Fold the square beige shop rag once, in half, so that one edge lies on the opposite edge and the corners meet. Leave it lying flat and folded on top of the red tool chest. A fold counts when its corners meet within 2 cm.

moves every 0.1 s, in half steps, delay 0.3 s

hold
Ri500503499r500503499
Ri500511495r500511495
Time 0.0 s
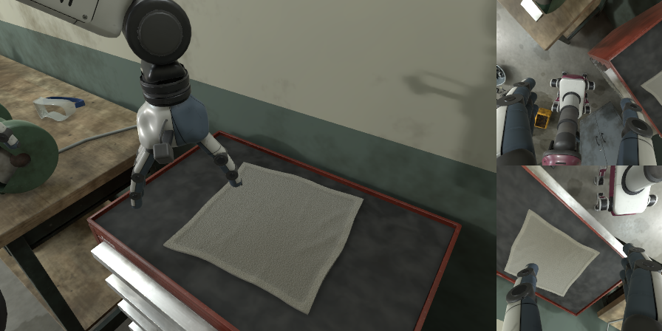C538 R473587353500600500401500488126t500425645i523574647m500574647r477574647e412489321 L375580376500600500599500513126t500576645i523426647m500426647r477426647e308510334

Ri500517491r500517491
Ri500519489r500519489
Ri500517489r500517489
Ri500512491r500512491
Ri500509493r500509493
hold
Rt500501500m500499500
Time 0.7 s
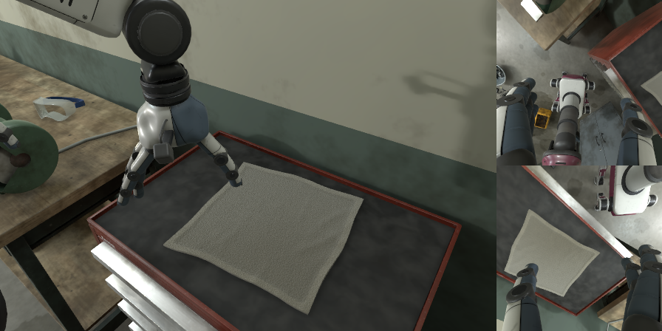C538 R473587353500600500401500488126t500425645i523594636m500574647r477594636e412489321 L375580376500600500599500513126t500576645i523426647m500426647r477426647e308510334

R503506511500502500500t500509500m500491500
R508514527503506499500t500512500m500488500
R516526550505512498500t500511500m500489500
R521536569507518499500t500509499m500490499
R524542582507520499500t500508499m500489499
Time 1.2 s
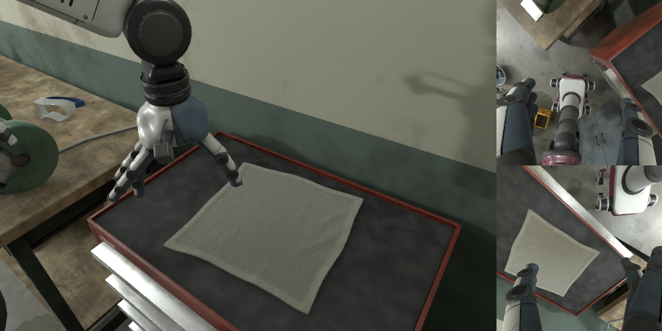C538 R473587353500600500401500488126t500426645i523603629m500571647r477603629e412489322 L375580376500600500599500513126t500576645i523426647m500426647r477426647e308510334

R524544584508520498500t500507500m500489500
R523544583510522499500t500506500m500488500e531536551
R524544582510522499500t500507500m500487500e533536548
R525542582510520499500t500508500m500488500
R524544584510520499500t500509500m500488500
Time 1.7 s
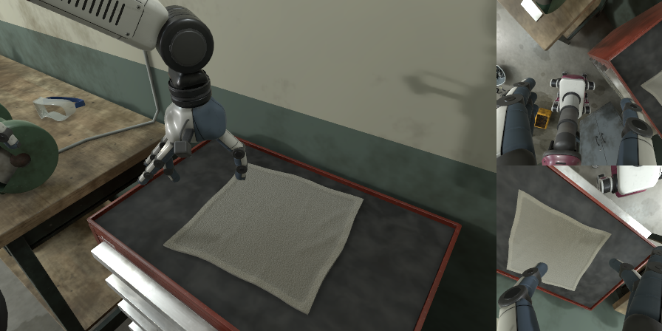C538 R479598374502600506400501505092t500442645i523603629m500551647r477603629e420499338 L375580376500600500599500513126t500576645i523426647m500426647r477426647e308510334

R524544584511520497500t500509500m500488500
R524544584511522497500t500509500m500488500
R524542584510522499500t500509500m500488500
R524542584510520499500t500509500m500495500
R524544584510520499500t500510500m500495500
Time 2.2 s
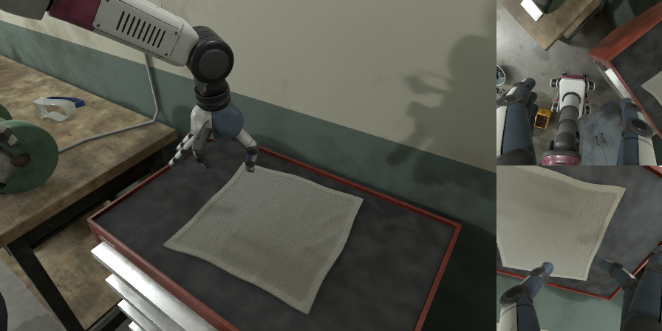C538 R486609396505599513403502524064t500452645i523603629m500534647r477603629e426513351 L375580376500600500599500513126t500576645i523426647m500426647r477426647e308510334

R524544584510520499500t500511500e530564533
R524546582510520499500t500512500e531568531
R523550579508518498500t500505500e532576529
R521552569506512497500t500509498i500498501m500485496r500498501
R517552553505506498500t500505499i500499500m500501500r500499500
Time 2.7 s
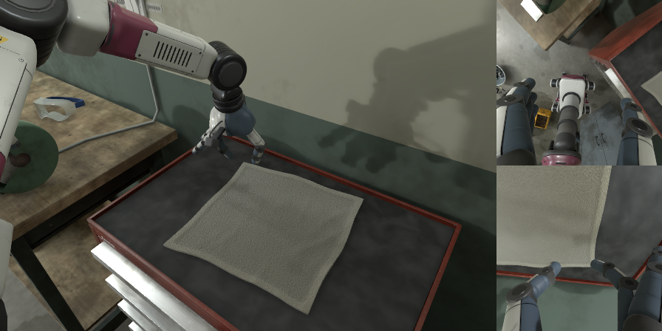C538 R492621418508598518410500543042t500465645i523603629m500524647r477603629e434531361 L375580376500600500599500513126t500576645i523426647m500426647r477426647e308510334

R511544538t500509498i500499501m500491497r500499501
R507534524t500503501i500502499m500507502r500502499
R503520515
Rt500499501
hold
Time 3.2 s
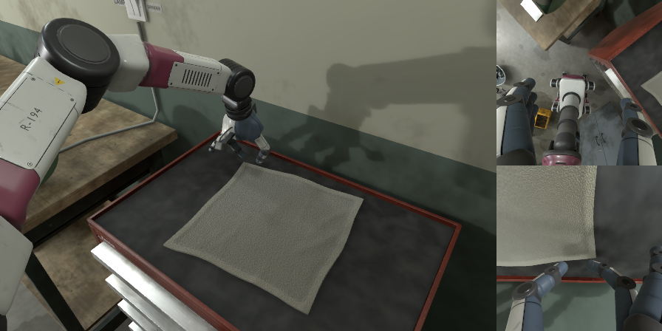C538 R496633432511597520413499550028t500473644i523601630m500519645r477601630e440546366 L375580376500600500599500513126t500576645i523426647m500426647r477426647e308510334

Ri500501499r500501499
R500500500
R500504500
R499508502501502498500
R499510502
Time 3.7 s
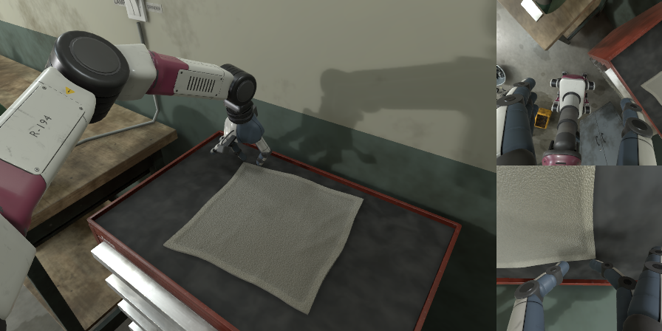C538 R496635434511597521413499549031t500475645i523602630m500523647r477602630e442549366 L375580376500600500599500513126t500576645i523426647m500426647r477426647e308510334

R498510504
R499512502
R500512500
R500512500
R500512500
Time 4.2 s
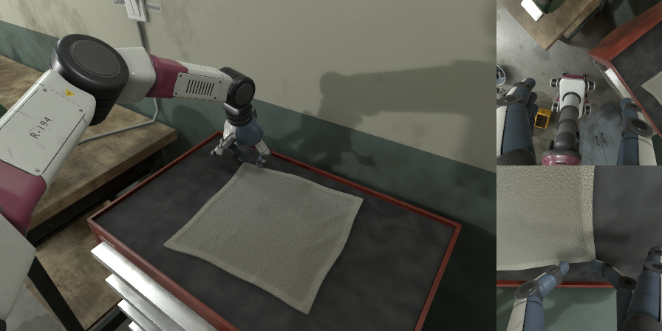C538 R496637434512597522414499550031t500474645i523601630m500523647r477601630e441550366 L375580376500600500599500513126t500576645i523426647m500426647r477426647e308510334

R500512500
R500500500
hold
Rm500501500
hold
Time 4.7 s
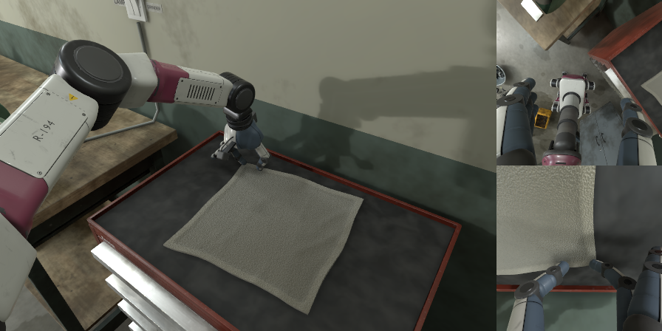C538 R496640434512597522414500550031t500475645i523601630m500523647r477601630e441552366 L375580376500600500599500513126t500576645i523426647m500426647r477426647e308510334

hold
hold
Rt500501500m500499500
R504504497t500505500m500495500
R506506497
R509506496t500505500m500495500
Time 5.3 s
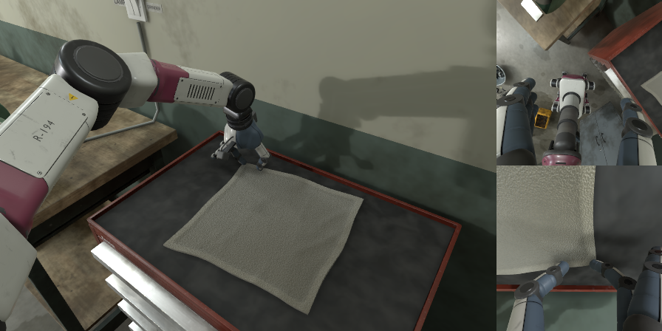C538 R496640434512597522414499550031t500475645i523601630m500524647r477601630e441552366 L375580376500600500599500513126t500576645i523426647m500426647r477426647e308510334

R510506494t500505500m500495500
R510506494t500504500m500495500
R510506494t500504500m500495500
R510504494t500504501m500495500
R507504495t500503501m500495500
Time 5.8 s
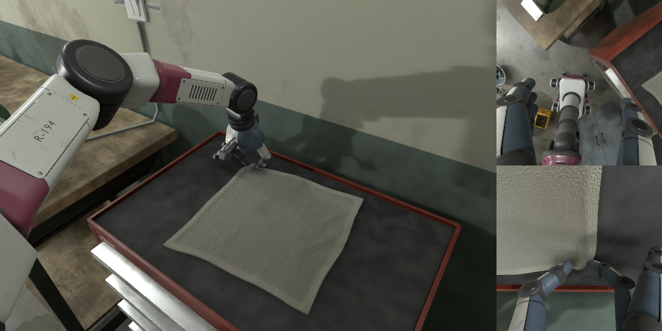C538 R498640434512597522414500550020t500481645i523601630m500518647r477601630e442552366 L375580376500600500599500513126t500576645i523426647m500426647r477426647e308510334

Rt500503501m500495500
R504506497t500504500m500495500
Rt500504500m500495500
R504504497t500504500m500495500
R512490495t500504500m500494500
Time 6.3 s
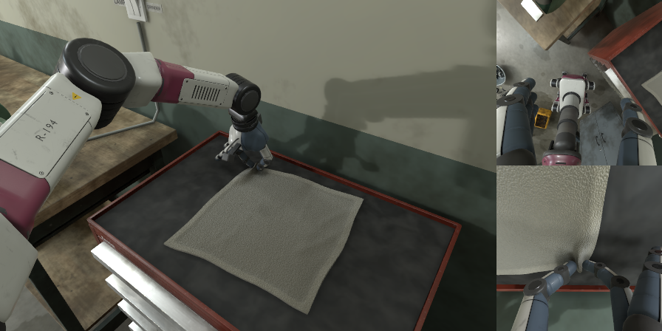C538 R499640433512597522413499550006t500487645i523601630m500511647r477601630e443551366 L375580376500600500599500513126t500576645i523426647m500426647r477426647e308510334

R522474489501500503500t500505500m500498499
R535452483503500504500t500506500
R544436479505500503500t500502499m500495498
R551432473504500502500t500513493i500499500m500476488r500499500
R552434472503500504500t500524485i500497503m500459474r500497503
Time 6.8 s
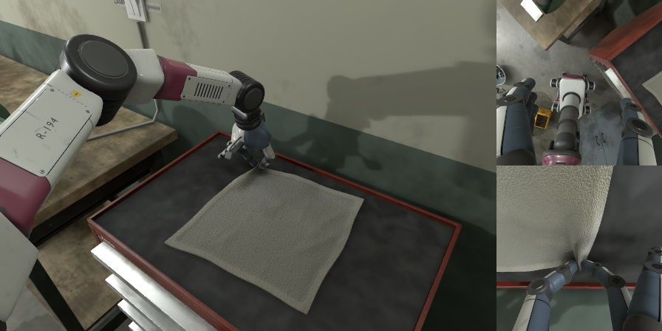C538 R503636431511597522413498550003t500489646i523601630m500510648r477601630e446547365 L375580376500600500599500513126t500576645i523426647m500426647r477426647e308510334

R557436472503500504500t500532478i500494505m500451461r500494505
R558440470504500505500i500494505r500494505
R564448467504500505500i500493505r500493505
R567458466504500505500i500494504r500494504e557476475
R557470472i500496503r500496503
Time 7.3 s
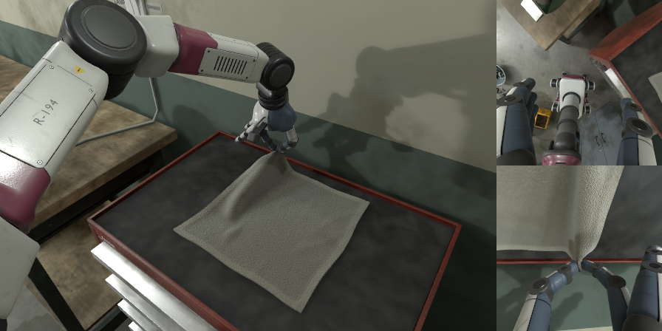C538 R517618424508596526414494550000t500491645i523597634m500509647r477597634e455535361 L375580376500600500599500513126t500576645i523426647m500426647r477426647e308510334

R541480479504500502500i500495503r500495503
R522490489i500495503r500495503
Ri500497502r500497502
Ri500497501r500497501
Ri500497501r500497501
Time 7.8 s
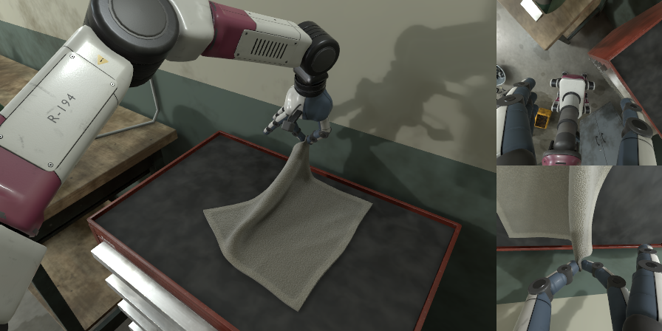C538 R530609417505596529414489549000t500491645i523588640m500509647r477588640e465532356 L375580376500600500599500513126t500576645i523426647m500426647r477426647e308510334

Ri500498501r500498501
Ri500496502r500496502
R504500500500504500500i500495502r500495502
R516500500501510498500i500497502r500497502
R532504495504516497500i500497501r500497501
R546512487505520498500i500498501r500498501
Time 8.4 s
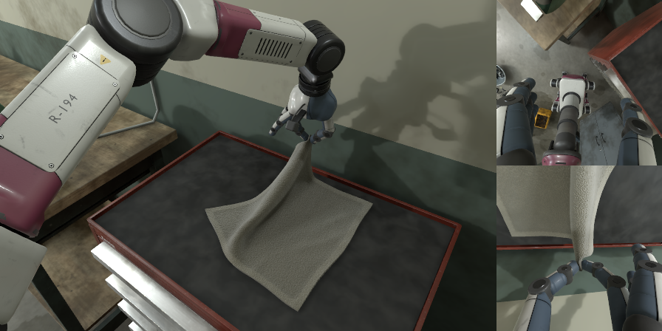C538 R531609417505596529414489550000t500491645i523583643m500509647r477583643e465532356 L375580376500600500599500513126t500576645i523426647m500426647r477426647e308510334

R554526477507518499500i500499500r500499500
R554538468508510502500i500499500r500499500
R548548463508502502500
R545552463508500502500
R542556466508500502500
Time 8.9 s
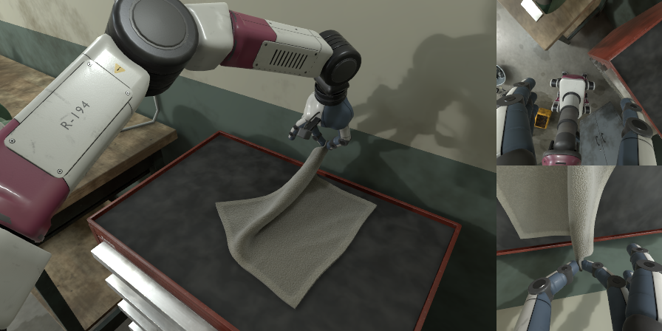C538 R541613413510594532422487561000t500492645i523579645m500509647r477579645e470535355 L375580376500600500599500513126t500576645i523426647m500426647r477426647e308510334

R541558468508502502500e549526477
R536556472506502501500
R526550478504500502500
R518542485
R512530491502500501500
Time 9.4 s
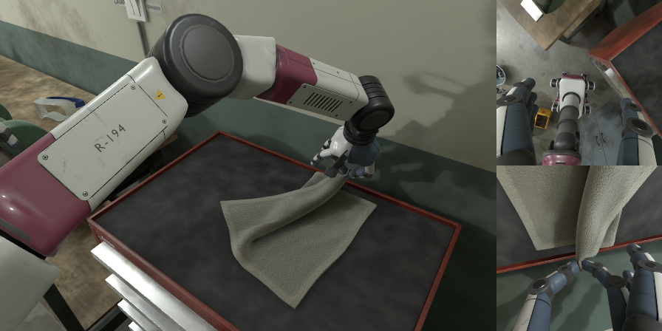C538 R554629404508592539423481560000t500492645i523578645m500509647r477578645e484542349 L375580376500600500599500513126t500576645i523426647m500426647r477426647e308510334

R507518495502500501500
R504508497
hold
hold
hold
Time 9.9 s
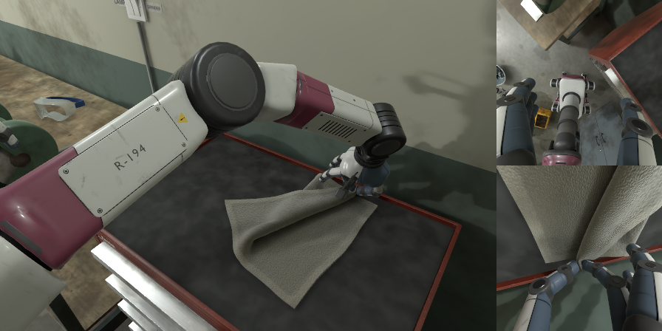C538 R557636401507591540423479560000t500492645i523578645m500509647r477578645e488548348 L375580376500600500599500513126t500576645i523426647m500426647r477426647e308510334

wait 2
R500496500t500526482i500502499m500457467r500502499
R500492500t500508493i500511494m500479486r500511494
R500488500t500484500i500516491m500510498r500516491
R498482499t500477501i500519488m500522500r500519488
R496468500497500501500t500474501i500516489m500526500r500516489
R487456499495500502500t500483501i500511492m500519501r500511492
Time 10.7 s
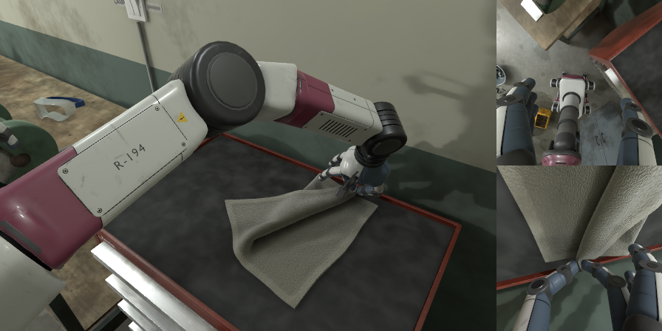C538 R557635401507591540423479560001t500490644i523583642m500509646r477583642e488548348 L375580376500600500599500513126t500576645i523426647m500426647r477426647e308510334

R457452499489500503500t500492500m500507500
R428454499483500502500t500498500
R409464500480500503500e422446530
R402478500482498504500t500501500
R401490498482498504500
